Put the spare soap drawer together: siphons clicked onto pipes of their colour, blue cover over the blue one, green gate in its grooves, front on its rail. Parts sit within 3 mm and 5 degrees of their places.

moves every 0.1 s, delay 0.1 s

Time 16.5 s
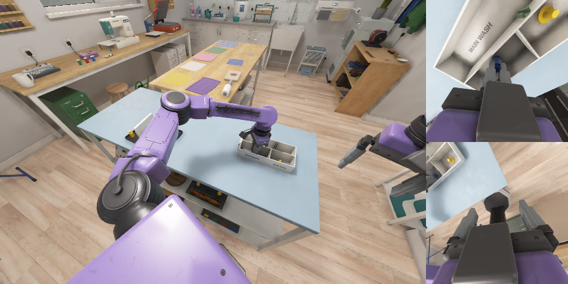C548 R593577288500600500572500430094e595520204 L551638357500600500516500401012e470568345 E545548

hold
hold
L500500500
L500498500500501500500
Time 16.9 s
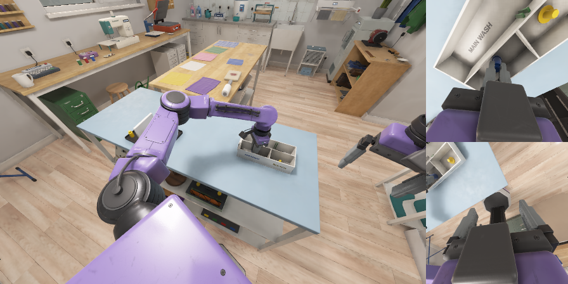C548 R593577288500600500572500430094e595520204 L551638357500600500516500401012e469568345 E545548

hold
hold
hold
L500498499500500500511
hold
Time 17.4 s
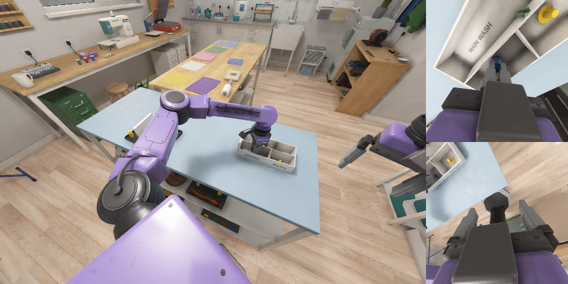C548 R593577288500600500572500430094e595520204 L551638356500600500515500401012e469567345 E545548

hold
hold
hold
hold
L498486502
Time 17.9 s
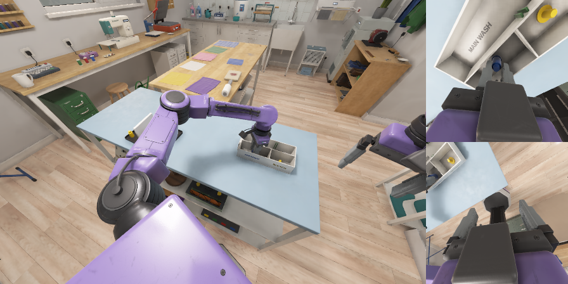C548 R593577288500600500572500430094e595520204 L551638356500600500515500401023e469567345 E545548

L493472505
L482460513500501500500e480485500
L469459521500501500509e471489501
L457466530499502500500e461493500
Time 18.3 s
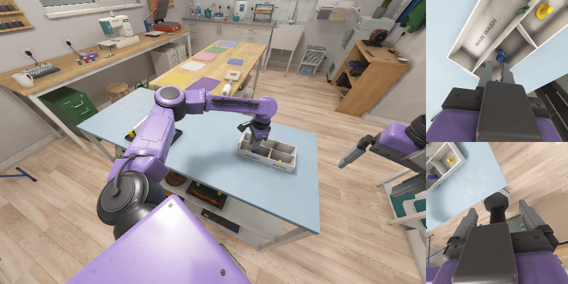C548 R592577288500600500572500430094e595520204 L548628359501600500514500401023e466564345 E545548

L448476535499502501500e458499499
L443488537500503501500
L441495536500503501500
L440498534500503500500
